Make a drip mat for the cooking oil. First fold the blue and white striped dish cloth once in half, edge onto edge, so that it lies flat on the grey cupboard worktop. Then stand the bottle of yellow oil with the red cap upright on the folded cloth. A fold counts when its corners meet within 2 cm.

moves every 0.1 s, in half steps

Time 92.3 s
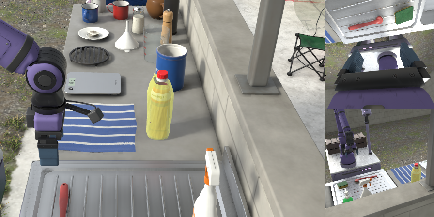C533 R450669463499600500509500400094e362566451

R498498501500500500496
R495508516
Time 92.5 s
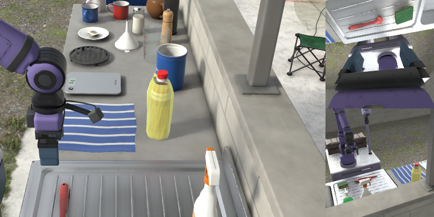C533 R450669463499600500509500400090e362566451

R491522536500500500492
R486536558
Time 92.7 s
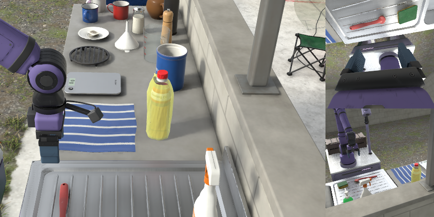C533 R449673468499600500509500400085e363565452

R484546575500500500494
R484554584
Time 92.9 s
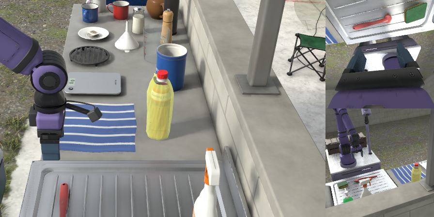C533 R447678477499600500509500400079e367565453

R482556585502500499495
R483554587
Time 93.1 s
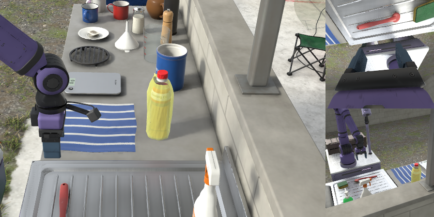C533 R445685486499600500509500400074e373565455

R483552587502500499494
R483554587
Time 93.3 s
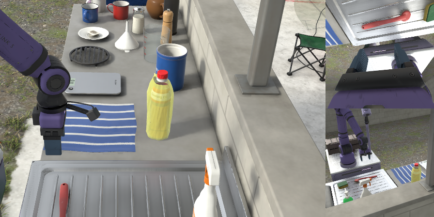C533 R444691495500600500509500400068e380566457

R483554587500500500494
R482554585
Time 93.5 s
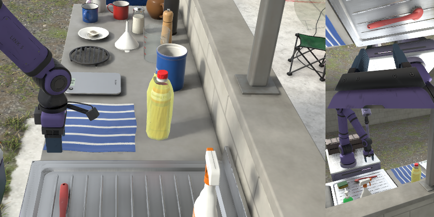C533 R442697504500600499509499400062e388567461

R483556587502502499494
R483554587
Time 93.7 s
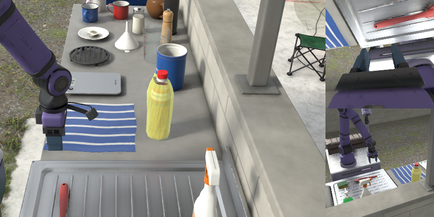C533 R440703514500600500508500400056e396569467

R483554587502500499495
R482554585
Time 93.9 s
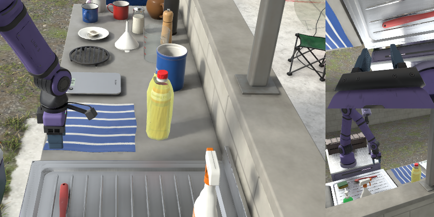C533 R439709523500600500508500400051e404572474

R482554585500500500494
R482554585
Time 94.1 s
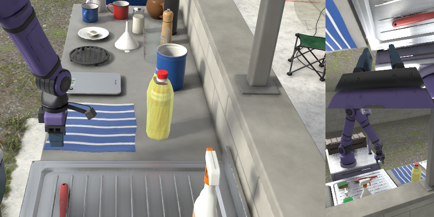C533 R437715532500600499508499400045e409576482

R483554587500500500494
R483554587
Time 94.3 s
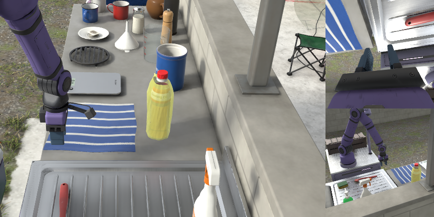C533 R435721542500600499508499400039e413580492

R482554585502500499495
R483554582
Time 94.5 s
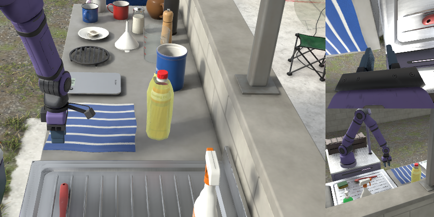C533 R434727551500600499508499400034e415585501

R484552584502500499496
R484546572
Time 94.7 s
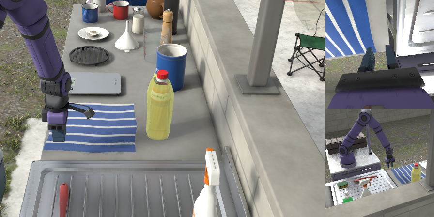C533 R432733560500600499508499400030e416591510

R487536555
R490522534
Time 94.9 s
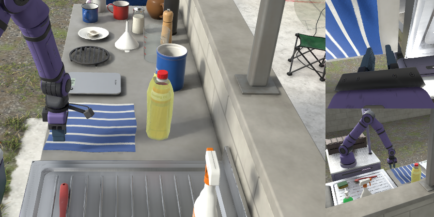C533 R431737566500600500508500400030e417595516

R495506513
hold
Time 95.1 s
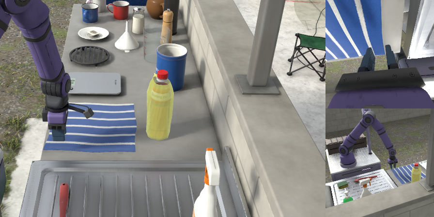C533 R431737567501600500508500400030e416596518

hold
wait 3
R498496496
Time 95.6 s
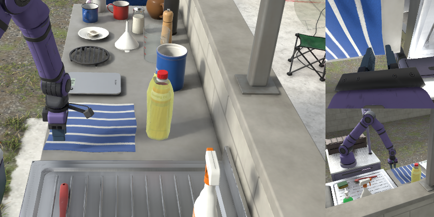C533 R431737567501600500508500400030e417596518

hold
R497496499
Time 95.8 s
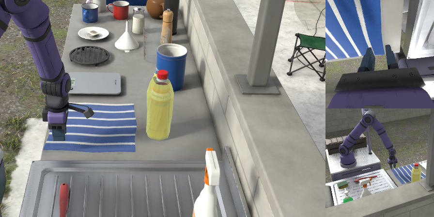C533 R431737566501600500508500400030e417596518

hold
hold
R492516497
